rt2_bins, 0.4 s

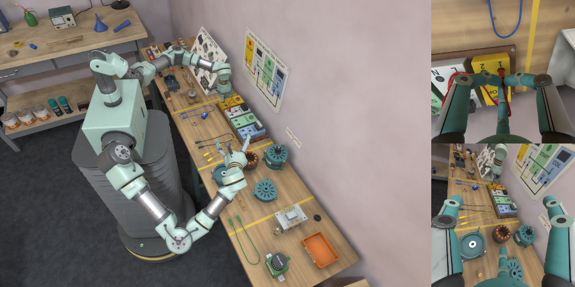R 503 -85 302, 15 93 -34, 97 -20 -11, 142, tips 0 -82 147, 71 41 147, -71 41 147. L 502 485 79, 4 14 -99, -71 70 7, 4, tips 0 10 133, 9 -5 133, -9 -5 133. Base. Camera 371 -786 1220, 4 62 -78, 100 -7 0

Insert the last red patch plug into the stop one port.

0 128 128 128 128 128 128 0 128 128 128 128 128 128 128 128 128 128 128 125 128 128 128 255 128 123 125 122 132 123 134 131 124 128 128 128
